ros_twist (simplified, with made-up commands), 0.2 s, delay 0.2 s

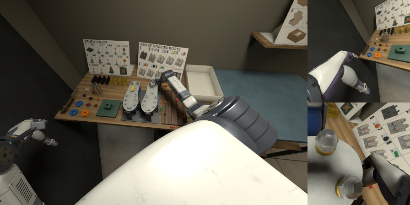R 580 -489 11, -1 0 -100, 97 -26 -1, 4, tips 15 33 124, 15 61 126, 7 43 68, -10 40 61, -21 40 55. L 497 198 253, 18 -9 -98, -98 -8 -18, 96, tips 15 12 123, 21 -106 124, 4 -106 125, -13 -107 122, -28 -104 102. Base. Head -40 54. Camera 106 -46 672, 45 -37 -81, -64 -77 0

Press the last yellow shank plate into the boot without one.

right_twist: {linear: {x: 0.000, y: 0.000, z: 0.050}, angular: {x: 0.00, y: 0.00, z: 0.00}}
right_gripper: {position: 0.000}
right_thumb: {thumb_x: 0.000, thumb_y: 0.000, thumb_z: 0.000}
right_index: {index_x: 0.000, index_y: 0.000, index_z: 0.000}
right_middle: {middle_x: 0.000, middle_y: 0.000, middle_z: -0.008}
right_ring: {ring_x: 0.000, ring_y: 0.002, ring_z: -0.005}
right_little: {little_x: -0.002, little_y: 0.003, little_z: -0.006}
left_twist: {linear: {x: 0.000, y: 0.000, z: 0.000}, angular: {x: 0.00, y: 0.00, z: 0.00}}
left_gripper: {position: 0.096}
left_thumb: {thumb_x: 0.000, thumb_y: 0.000, thumb_z: 0.000}
left_index: {index_x: 0.000, index_y: 0.000, index_z: 0.000}
left_middle: {middle_x: 0.000, middle_y: 0.000, middle_z: 0.000}
left_ring: {ring_x: 0.000, ring_y: 0.000, ring_z: 0.000}
left_little: {little_x: 0.000, little_y: 0.000, little_z: 0.000}
cmd_vel: {linear: {x: 0.000, y: 0.000}, angular: {z: 0.00}}
head: {pan: 0.00, tilt: 0.00}
